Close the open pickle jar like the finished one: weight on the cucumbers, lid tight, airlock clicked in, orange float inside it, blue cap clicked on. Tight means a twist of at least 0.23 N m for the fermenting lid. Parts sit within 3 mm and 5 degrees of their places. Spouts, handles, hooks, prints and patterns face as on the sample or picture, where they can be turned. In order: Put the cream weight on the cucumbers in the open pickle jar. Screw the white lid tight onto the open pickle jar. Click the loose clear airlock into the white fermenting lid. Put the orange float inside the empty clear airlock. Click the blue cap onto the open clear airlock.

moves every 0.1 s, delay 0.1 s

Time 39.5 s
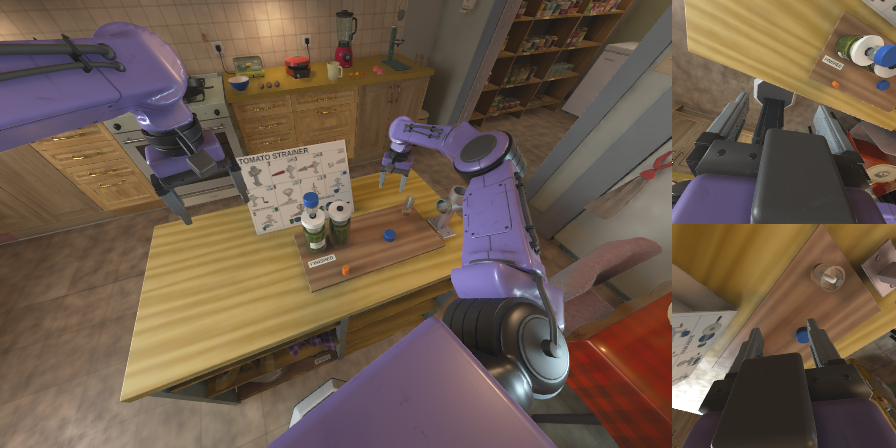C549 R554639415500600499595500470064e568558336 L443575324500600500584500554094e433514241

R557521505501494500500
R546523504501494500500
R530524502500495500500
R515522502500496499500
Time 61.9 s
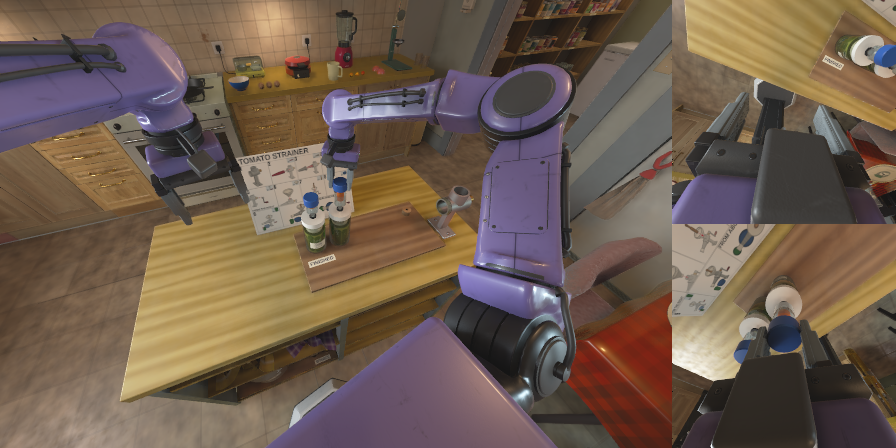C549 R503609382500600500598500480045e561532326 L443575324500600500584500554094e433514241

hold
R500504501
R501510501
R501517500
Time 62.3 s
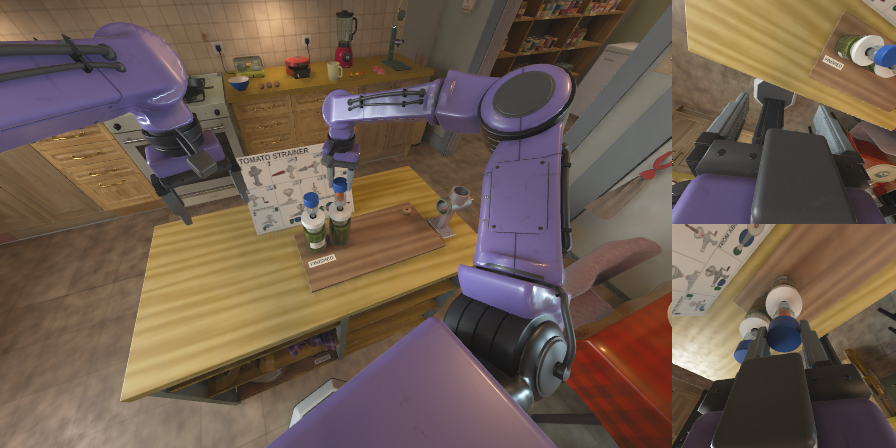C549 R503610382500600500598500480045e562532326 L443575324500600500584500554094e433514241

R501520500
R500521500
R500519501
R500518502
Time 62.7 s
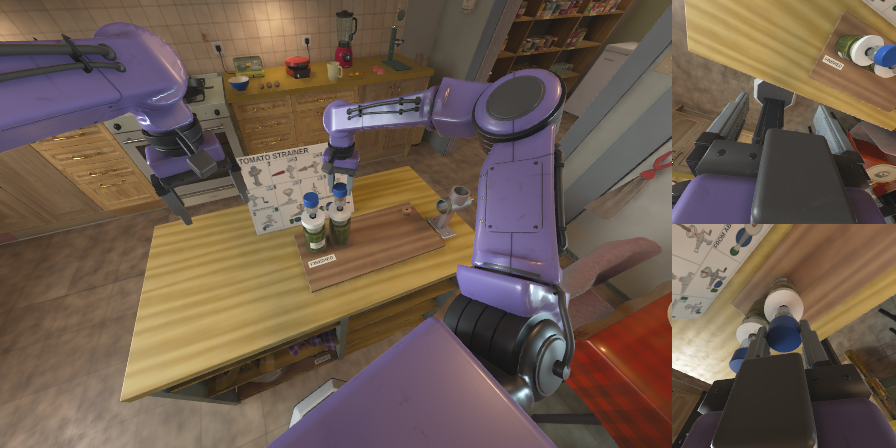C549 R503616382500600500598500480045e561534328 L443575324500600500584500554094e433514241

R500516502
R500518503
hold
hold
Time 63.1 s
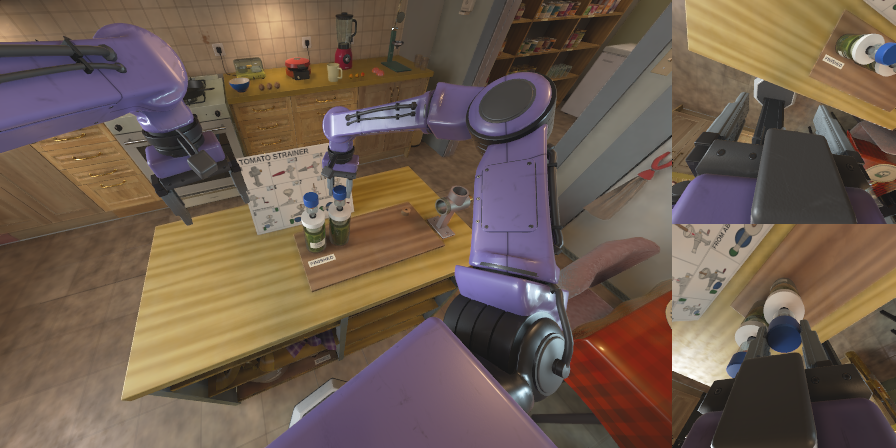C549 R502618384500600501598500480045e560535330 L443575325500600501584500554094e433514243

hold
hold
hold
hold
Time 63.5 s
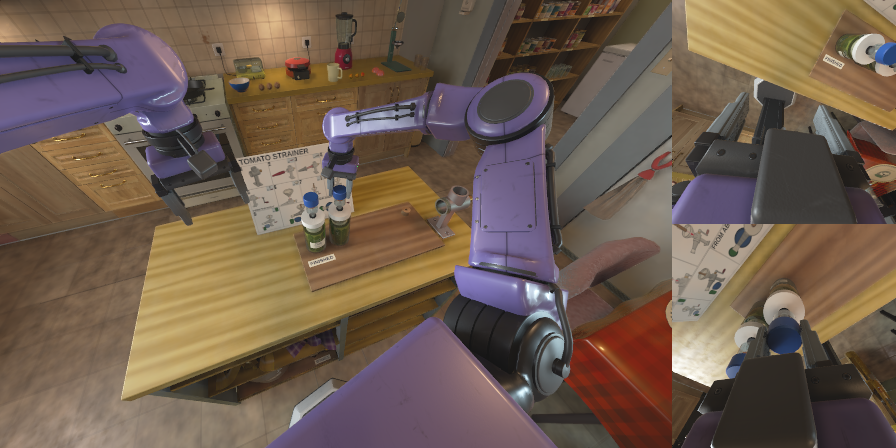C549 R502618384500600501598500480045e559535330 L443575325500600500584500554094e433514243

R501507501e504503501
R501500500e506501499
R501499500
hold
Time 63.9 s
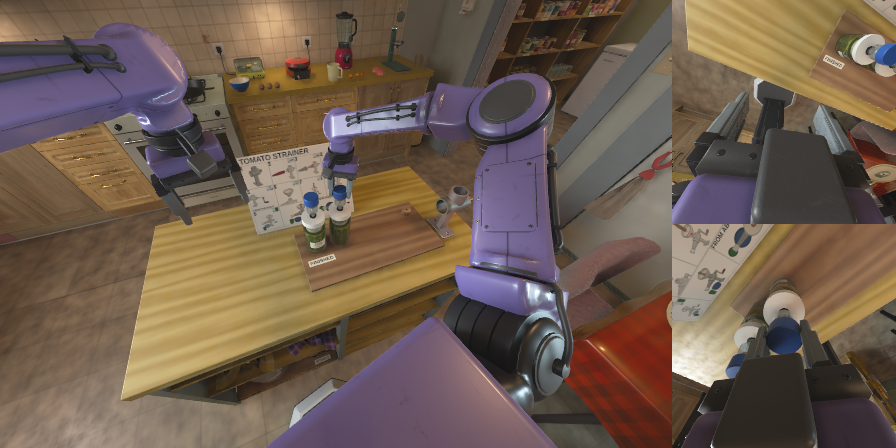C549 R503618383500600501598500480045e560535329 L443575325500600500584500554094e433514242

R500499499
hold
hold
hold
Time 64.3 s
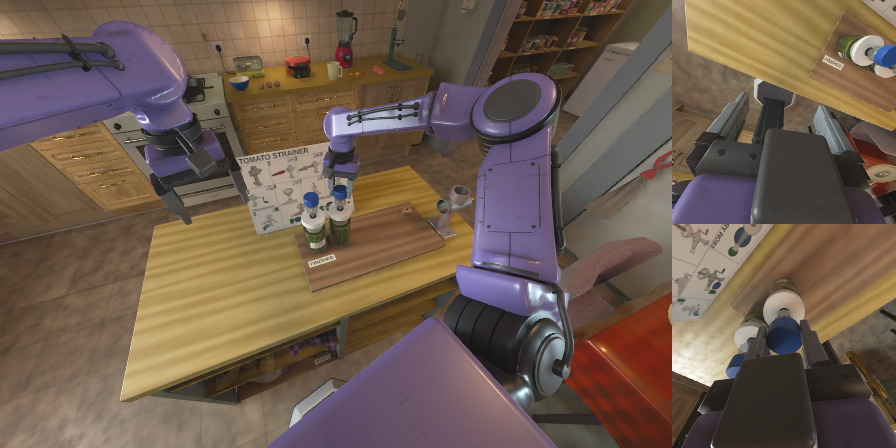C549 R503618382500600500598500480045e561535328 L443575324500600500584500554094e433514241

hold
hold
R500500499500500500519
hold
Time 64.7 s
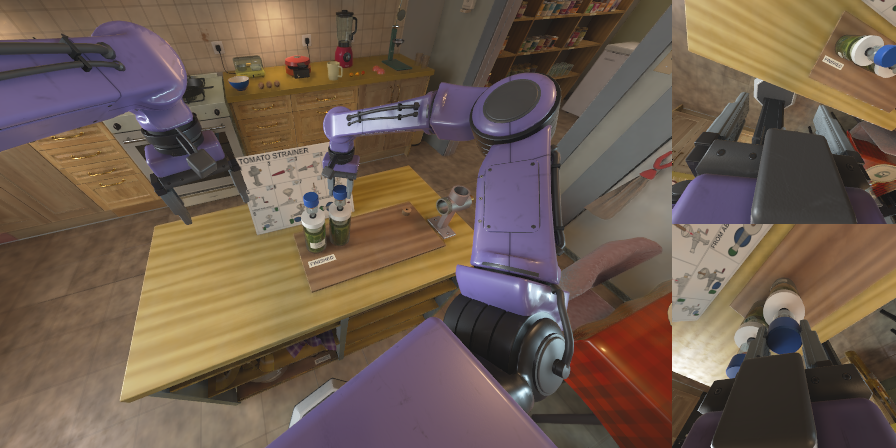C549 R503618382500600500598500480045e561535328 L443575324500600500584500554094e433514241

hold
hold
R500499500
R501490500
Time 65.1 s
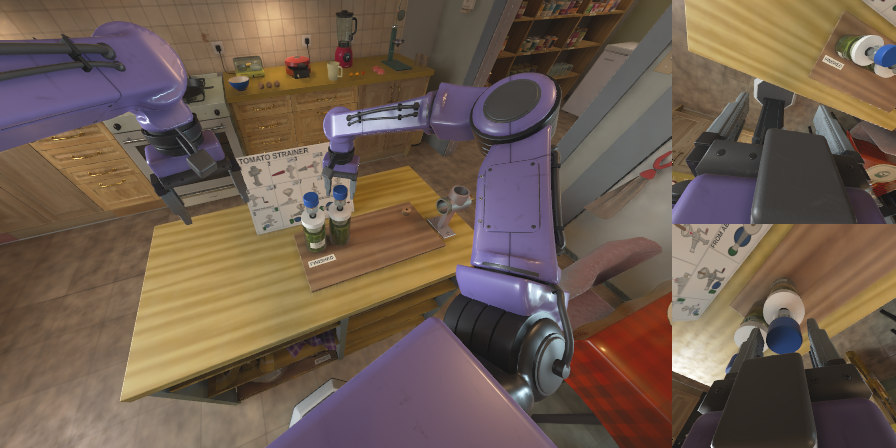C549 R503618382500600500598500480064e561535328 L443575324500600500584500554094e433514241

R501479500
R503470500
R507468501
R520470504
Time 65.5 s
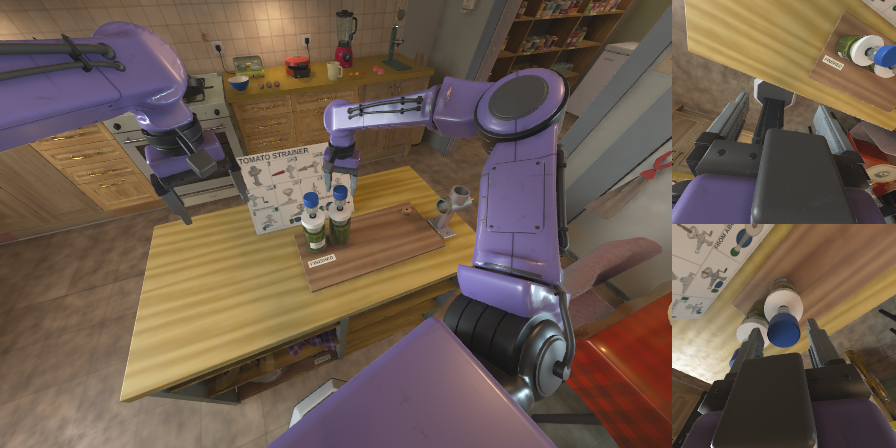C549 R503613382500600500598500480064e562533327 L443575324500600500584500554094e433514241

R534474508e525498492
R548481512e533504492
R556487514500500500530e536508492
R556494513e533510493
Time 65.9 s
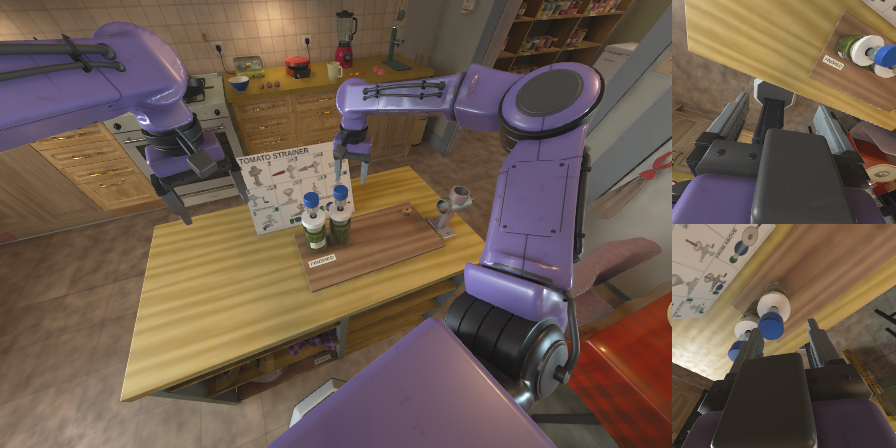C549 R512604384500600500598500480064e569532324 L444575324500600500584500554094e434514241

R550499512e529510494
R537506509e521510497
R524510506
R512509503
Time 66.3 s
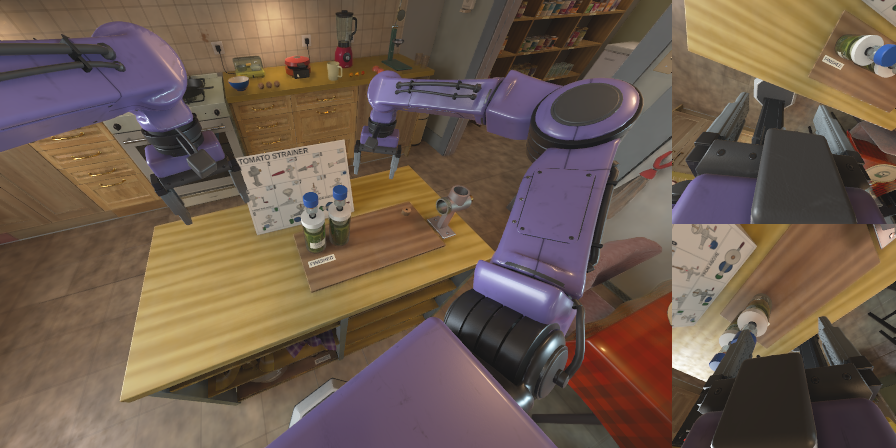C549 R529603388499600500598501480094e579535322 L443575324500600500584500554094e433514241

hold
R502502500
hold
hold
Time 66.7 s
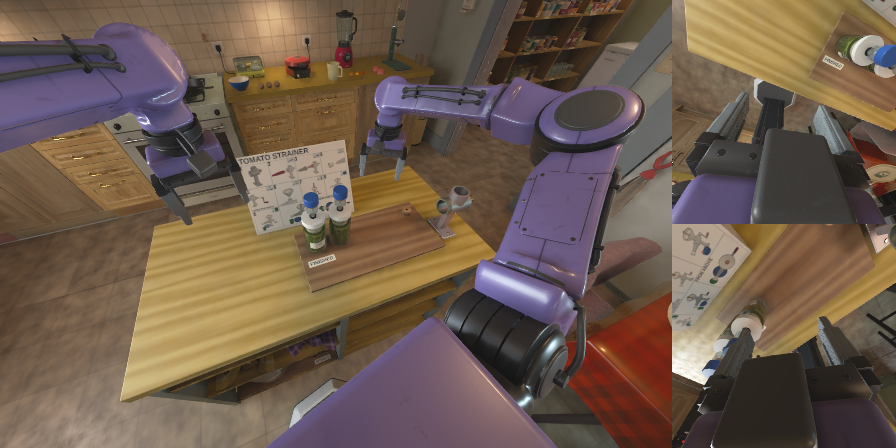C549 R532605389500600500598500480094e581537322 L443576324500600500584500554094e433514241

hold
hold
hold
hold
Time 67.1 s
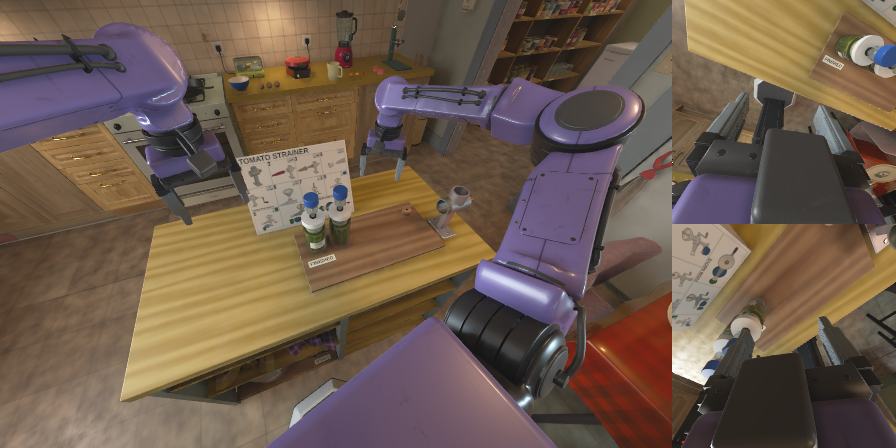C549 R532605389500600500598500480094e581537322 L443575324500600500584500554094e433514241

hold
hold
hold
hold
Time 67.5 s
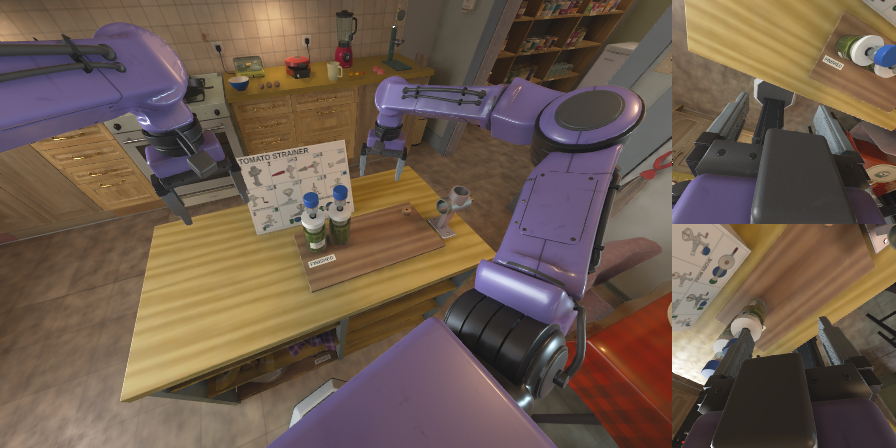C549 R532605389500600500598500480094e581537322 L443575324500600500584500554094e433514241

done
